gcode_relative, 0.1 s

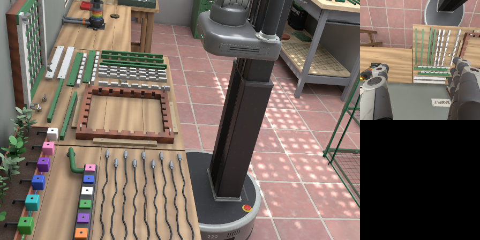R 392 -335 1189, 0 0 -100, 0 100 0, 152, tips 0 -92 176, 30 90 178, 0 90 178, -30 90 178. Base. Camera 461 1468 1600, -16 -83 -54, -99 10 13

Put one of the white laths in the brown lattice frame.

M100 (base) -17.0 0.0 0.0
